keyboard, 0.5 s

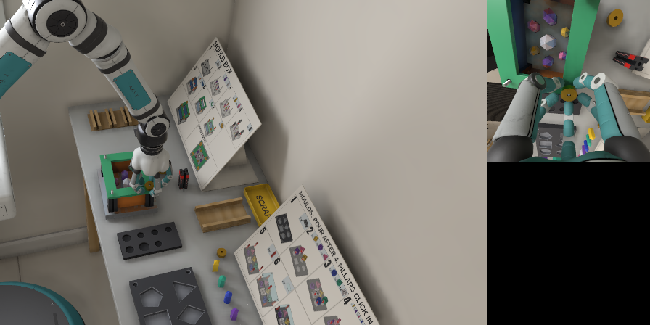R -77 1230 1043, 0 100 0, 89 0 -45, 35, tips 0 -26 147, 25 -8 146, 15 20 146, -15 20 147, -24 -8 146. Base. Camera 1335, 11 72 68, 99 -15 0

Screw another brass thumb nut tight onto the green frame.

> q56
